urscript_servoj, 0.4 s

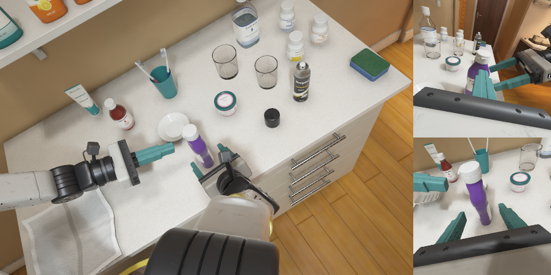R joints -27 17 -22 144 124 41 18, 520 39 107, 54 63 -55, 76 -65 0, 75. L joints 80 22 55 144 89 46 18, 506 130 160, 63 -72 -29, -75 -66 0, 0. Camera 235 -215 843, 40 32 -86, 28 -94 -22
servoj([-0.4637, 0.2981, -0.3770, 2.5218, 2.1576, 0.7185, 0.3204]) # right
rq_move(81) # right
servoj([1.3894, 0.3794, 0.9594, 2.5052, 1.5528, 0.7972, 0.3174]) # left
rq_move(255) # left

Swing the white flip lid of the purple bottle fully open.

servoj([-0.4968, 0.4454, -0.3515, 2.4532, 2.2883, 0.7771, 0.2554]) # right
rq_move(104) # right
servoj([1.3438, 0.3975, 0.9665, 2.4935, 1.6062, 0.7623, 0.2969]) # left
